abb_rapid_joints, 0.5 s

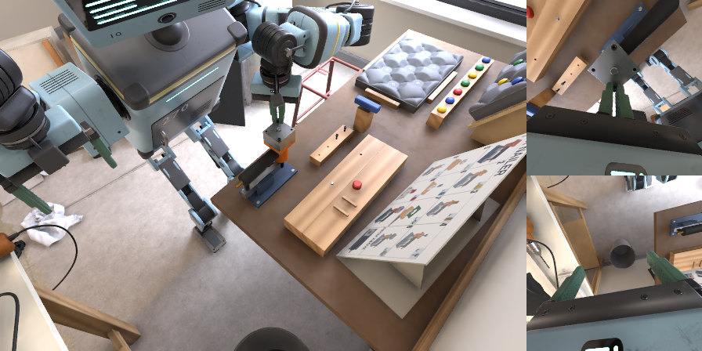R joints 38 132 24 113 -39 97 -147, 341 -344 363, 0 0 -100, 0 100 0, 110. L joints 124 31 -70 124 105 -106 -142, 371 103 190, -1 0 -100, -85 -52 1, 7. Torso joints 347. Base. Camera 787 -312 768, -45 37 -82, 71 69 -8
T_ROB_R: MoveAbsJ [37.8,131.9,24.1,112.6,-39.3,96.8,-147.1], vmax, fine, tool0;
T_ROB_R: g_MoveTo 110.0;
T_ROB_L: MoveAbsJ [124.2,30.5,-69.7,124.1,105.1,-106.3,-142.1], vmax, fine, tool0;
T_ROB_L: g_MoveTo 6.7;
Set_torso [346.8];
Set_base [0.0,0.0,0.0];

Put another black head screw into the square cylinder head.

T_ROB_R: MoveAbsJ [37.7,131.9,24.1,112.6,-39.4,96.7,-147.1], vmax, fine, tool0;
T_ROB_L: MoveAbsJ [124.3,30.5,-69.5,124.1,105.4,-106.4,-142.2], vmax, fine, tool0;
T_ROB_L: g_MoveTo 21.7;
Set_base [-0.1,0.1,0.0];
